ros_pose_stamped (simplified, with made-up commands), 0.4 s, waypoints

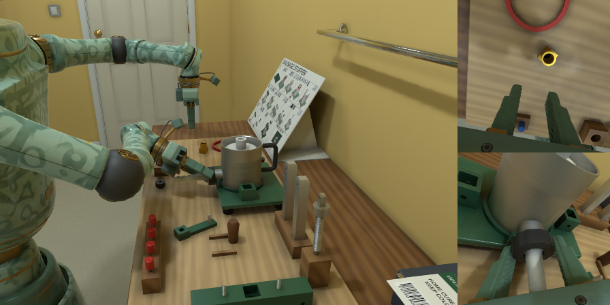R 543 2 68, 84 -34 -42, 0 -78 63, 46. L 520 300 114, -1 0 -100, -1 -100 0, 30. Base. Camera 472 -818 485, 14 91 -39, 99 -15 -1
right_pose: {position: {x: 0.5426, y: 0.0019, z: 0.0676}, orientation: {x: 0.828, y: 0.160, z: 0.450, w: 0.294}}
right_gripper: {position: 0.0464}
left_pose: {position: {x: 0.5202, y: 0.2999, z: 0.1136}, orientation: {x: -1.000, y: 0.006, z: 0.003, w: 0.000}}
left_gripper: {position: 0.0303}
base: {forward: 0.0000, left: 0.0000, turn_left: 0.000}

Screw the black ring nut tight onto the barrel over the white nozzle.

right_pose: {position: {x: 0.5422, y: 0.0010, z: 0.0679}, orientation: {x: 0.880, y: 0.003, z: 0.475, w: 0.006}}
right_gripper: {position: 0.0425}
left_pose: {position: {x: 0.5200, y: 0.2998, z: 0.1134}, orientation: {x: -1.000, y: 0.006, z: 0.003, w: 0.000}}
